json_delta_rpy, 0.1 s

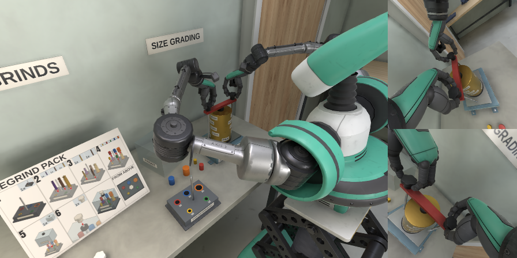R 507 -76 279, 0 0 -100, 98 21 0, 31, tips 15 21 124, 24 67 125, 7 67 125, -10 40 66, -21 39 60. L 504 81 284, 1 0 -100, -26 96 0, 28, tips 15 -27 124, 24 -69 125, 6 -70 125, -10 -43 56, -22 -42 51. Base. Camera -101 621 712, 66 -50 -56, -63 -78 -5

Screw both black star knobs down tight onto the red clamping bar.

{"right": {"grip": 0.14, "thumb": {"thumb_x": 0.1, "thumb_y": 6.7, "thumb_z": -3.4}, "index": {"index_x": -0.2, "index_y": -3.4, "index_z": -1.8}, "middle": {"middle_x": 0.0, "middle_y": -2.7, "middle_z": -1.7}}, "left": {"grip": 0.14}}
